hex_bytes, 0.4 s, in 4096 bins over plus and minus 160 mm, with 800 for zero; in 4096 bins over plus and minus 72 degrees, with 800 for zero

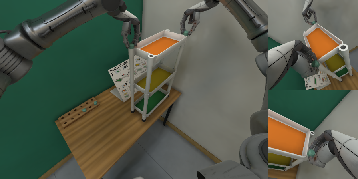R 294 224 677, 0 100 0, -52 0 85, 23, tips 15 31 133, 26 70 135, 6 70 135, -11 46 60. L -14 224 517, 0 100 0, -68 0 -73, 23, tips 15 -30 134, 26 -70 136, 7 -70 135, -11 -47 60. Base. Head -15 45. Camera 772, 0 71 70, 100 0 0

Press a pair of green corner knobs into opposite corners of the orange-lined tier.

82B8636368028037F2AA87F27AA81480184A80180084A8027FF7FD84679C85066A800800800AA97F78548087F27B38018017A580180080B853800800800800800
